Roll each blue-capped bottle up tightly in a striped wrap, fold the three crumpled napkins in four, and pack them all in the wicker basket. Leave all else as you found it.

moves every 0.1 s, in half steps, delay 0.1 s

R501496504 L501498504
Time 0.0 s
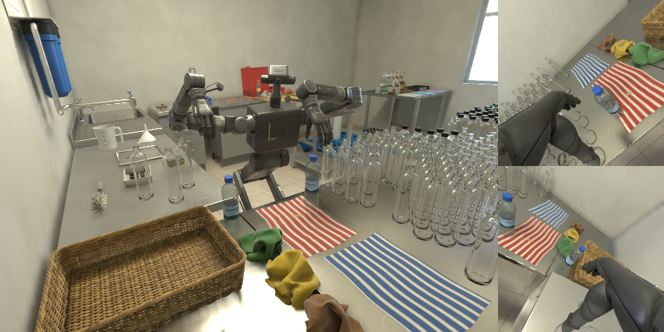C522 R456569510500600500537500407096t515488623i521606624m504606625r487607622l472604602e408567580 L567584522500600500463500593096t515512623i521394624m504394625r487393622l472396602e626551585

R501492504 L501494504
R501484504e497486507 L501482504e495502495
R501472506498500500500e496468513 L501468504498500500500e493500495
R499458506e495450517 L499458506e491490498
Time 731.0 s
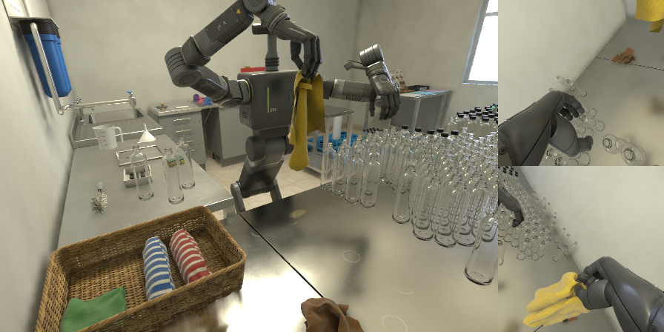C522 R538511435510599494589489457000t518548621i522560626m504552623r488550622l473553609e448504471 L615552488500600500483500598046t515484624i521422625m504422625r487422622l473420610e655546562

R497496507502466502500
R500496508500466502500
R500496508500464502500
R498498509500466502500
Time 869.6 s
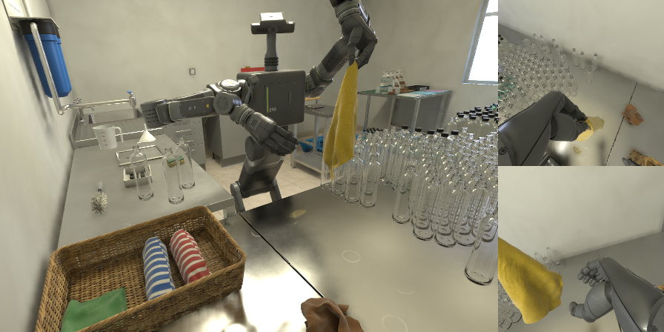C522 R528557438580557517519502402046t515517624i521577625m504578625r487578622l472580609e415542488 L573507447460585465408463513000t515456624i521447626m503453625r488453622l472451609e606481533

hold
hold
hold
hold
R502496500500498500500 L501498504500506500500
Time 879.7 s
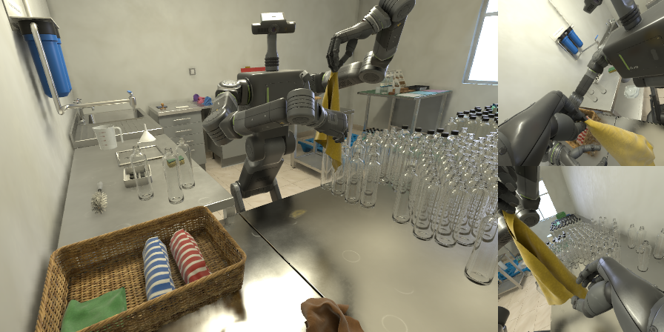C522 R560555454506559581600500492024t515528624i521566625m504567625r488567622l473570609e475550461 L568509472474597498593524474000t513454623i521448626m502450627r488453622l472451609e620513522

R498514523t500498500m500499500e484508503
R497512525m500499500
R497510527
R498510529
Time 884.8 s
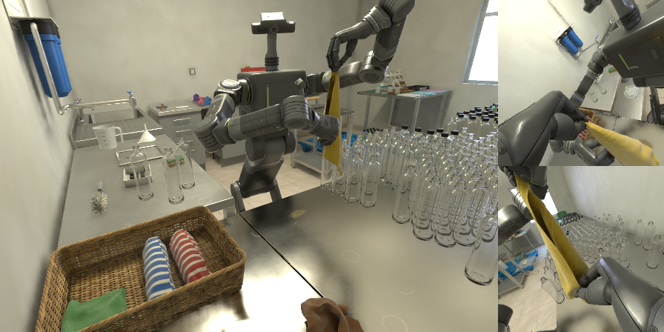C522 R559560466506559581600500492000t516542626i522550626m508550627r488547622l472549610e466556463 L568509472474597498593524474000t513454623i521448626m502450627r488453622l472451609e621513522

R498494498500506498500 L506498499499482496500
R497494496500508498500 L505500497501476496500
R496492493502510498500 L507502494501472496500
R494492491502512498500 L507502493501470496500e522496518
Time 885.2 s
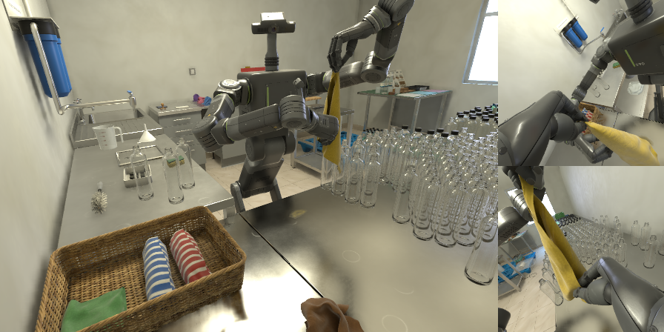C522 R559560465510559580599499488000t516541626i522550626m508550627r488547622l472549610e465556463 L569510471477597496596522484000t513454623i521448626m502450627r488453622l472451609e623513524

R494494489500512498500 L509504492501468496500e524496520
R493494487498512500500 L509506492501466496500e524496520
R493494485498514500500 L509508492502466498500e524500518
R493496485498514500500 L510510490504468497500e520500518
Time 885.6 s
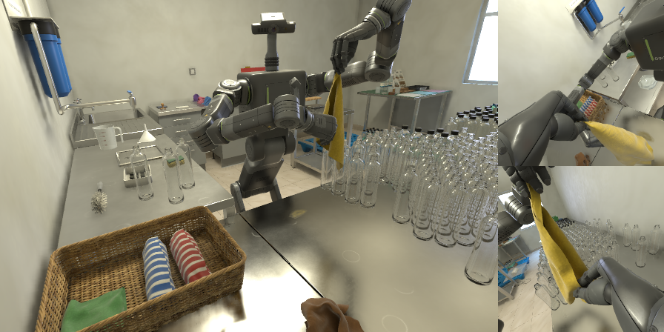C522 R558559462517559579598498480000t516541626i522550626m508550627r488547622l472549610e461556464 L571511468482598492598519506000t514454623i521448626m502450626r488453622l472451609e628512528

R491496484498514500500 L510510490504468497500
R491496484496512501500 L510512488503468495500
R489496484496512503500 L510512488501466496500
R491496484497514505500e482484502 L510512488504466497500
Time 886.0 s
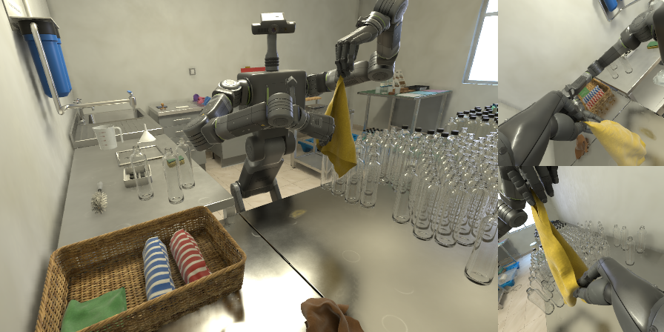C522 R556558459524560576596498471000t516541626i522550626m508550627r488547622l472549610e457556465 L573514466486599491595516528000t514454623i521448626m503450626r488453622l472451609e632512531

R490498482495514505500 L510514490504468497500
R487498478495514505500 L512516487504468497500
R487500478493514506500 L512522487504468497500
R485500476491516508500 L511524485506466499500
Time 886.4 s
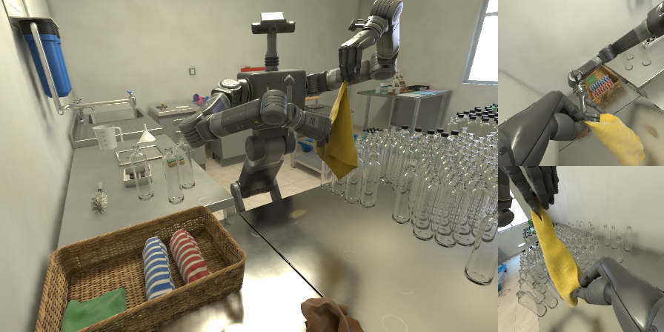C522 R554558454529563572593500462000t516541626i522550626m508549627r488547622l472549610e453553465 L575517463490599491586513549000t514454623i521447626m503451626r488453622l472451609e634511534

R483502475489516508500 L511528485506468499500
R480504473487516509500 L513532485506468499500
R480504473487516507500 L513536485506468499500
R482504473485516507500 L513540485506468499500e506498507
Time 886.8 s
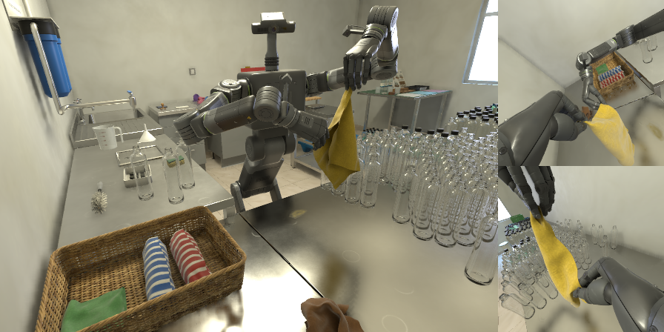C522 R551559448533569564588502452000t516541626i522550626m508549627r488547622l472549610e449551466 L577523459493600494573509568000t514454623i521447626m503451626r488453622l472451609e636512536

R482504471486516509500 L513542485506466499500
R484506471484518509500 L513542483504466499500
R486506470484518509500 L514546481504468499500
R488508470482518510500 L516550480504468499500
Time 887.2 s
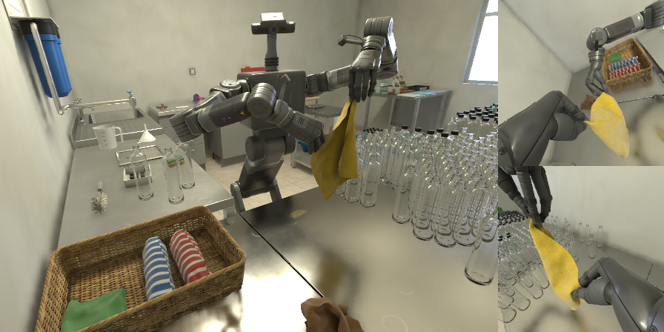C522 R547561441536577553582502442000t516541626i522550626m508549626r488547622l472549610e446548467 L580531455495600496555506583000t514454623i521447626m503451626r488453622l472451609e637512537

R490510469482516510500 L516550480504468499500
R492512469482516512500 L518552478504466499500
R496514470480516514500 L518558476504468499500
R498516470479514518500 L517560474502468500500e494510489
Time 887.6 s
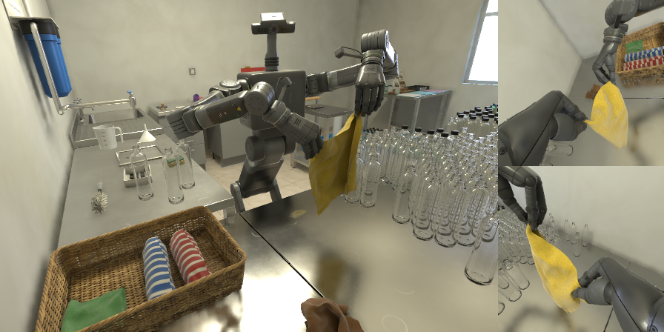C522 R545564434535585539574500433000t516541626i522550626m508549626r488547622l472549610e444546467 L583542451496600499535503594000t514454623i521447626m503451626r488453622l472451609e638514536

R500516471480512520500 L516560476502470500500e494512489
R502518471480512522500 L516560476500472500500e491512486
R503518473480512522500 L516562476500474500500
R505520476480512522500e524484489 L518562476502474500500
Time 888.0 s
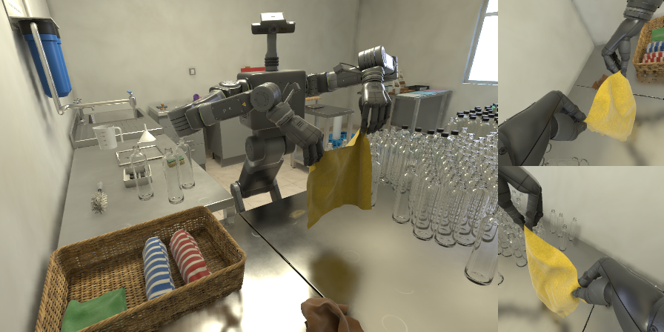C522 R544568427526593524568500427000t516541626i522551626m508548626r488547622l472549610e446544466 L586555445496600500515501599000t514454623i521447626m503451626r488453622l472451609e636517534

R505520476480512522500 L518560476502474498500
R506520478482510522500 L516558476500476498500
R506520480484510520500 L514556477500480498500
R507516484485508517500 L512550479500484498500
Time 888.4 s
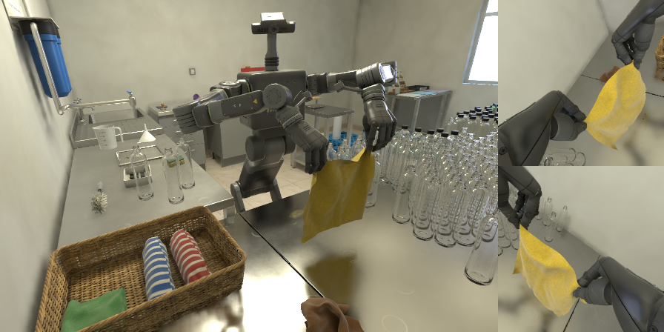C522 R545573421513599510562500421000t516541626i522550626m508548626r488547622l472549610e451541464 L589567439497600500497500600000t514454623i521447626m503451626r488453622l472451609e634521531

R506512491489506515500 L509538486500488498500
R505508495492504512500 L509526492498492498500
R502504498 L504512497
L502504500500498498500
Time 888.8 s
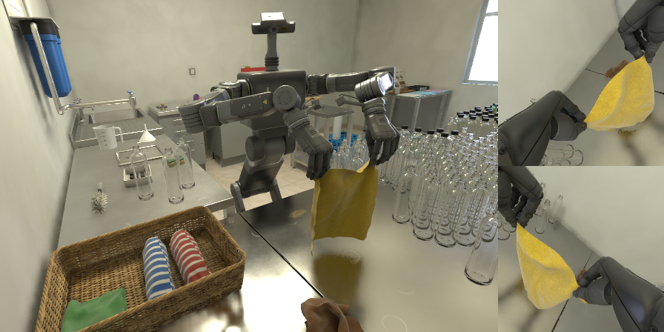C522 R545576417503600502558500419000t516541626i522550626m508548626r488547622l472549610e456541462 L591576436498600500488500599000t514454623i521447626m503451626r488453622l472451609e632525528

R500498502498500500500 L500498502
hold
R501498504
hold
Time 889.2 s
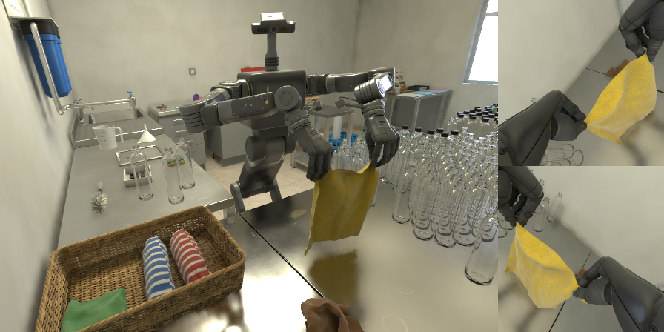C522 R545577417501600501558500419000t516541626i522550626m508548626r488547622l472549610e456541462 L591577435499600500487500599000t514454623i521447626m503451626r488453622l472451609e632525527

hold
hold
hold
hold
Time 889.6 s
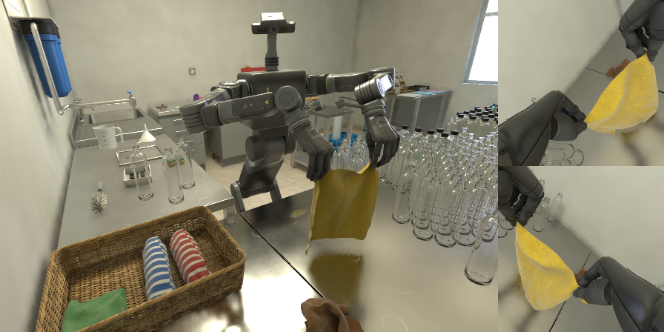C522 R545577417501600501558500419000t516541626i522550626m508548626r488547622l472549610e456541462 L592577435499600500487500599000t514454623i521447626m503451626r488453622l472451609e632525528

hold
hold
hold
hold
